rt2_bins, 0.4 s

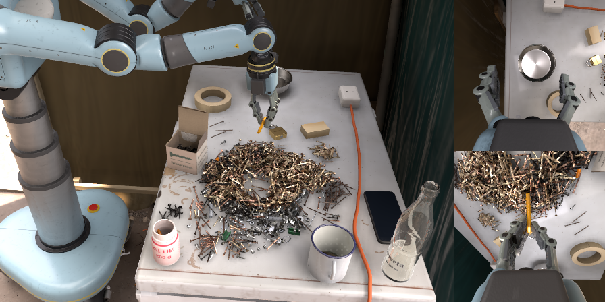R 703 -120 96, 12 -2 -99, -96 25 -12, 5. L 677 240 195, 51 0 -86, 0 -100 -1, 104. Camera 660 -1060 743, -4 78 -63, 100 7 2

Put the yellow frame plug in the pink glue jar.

0 128 128 130 128 128 128 255 128 128 130 128 130 128 0
